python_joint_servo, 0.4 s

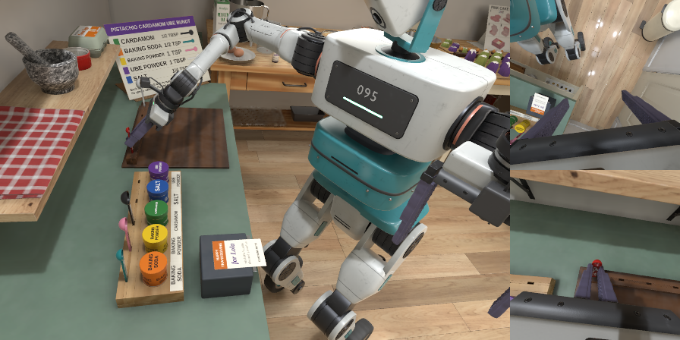R joints 98 96 -122 115 -143 51 76, 445 -556 76, 55 -34 -77, -53 -85 0, 13. L joints 117 66 -84 116 -65 112 -125, 348 301 331, 0 0 -100, 0 100 0, 128. Torso joints 290. Base. Camera 757 314 684, -56 -56 -62, -76 64 11
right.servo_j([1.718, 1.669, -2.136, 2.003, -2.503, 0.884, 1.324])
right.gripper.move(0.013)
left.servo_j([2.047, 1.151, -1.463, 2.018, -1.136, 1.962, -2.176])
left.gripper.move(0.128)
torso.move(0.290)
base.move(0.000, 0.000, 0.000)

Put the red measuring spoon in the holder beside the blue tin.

right.servo_j([1.751, 1.696, -2.038, 2.054, -2.402, 0.986, 1.228])
right.gripper.move(0.000)
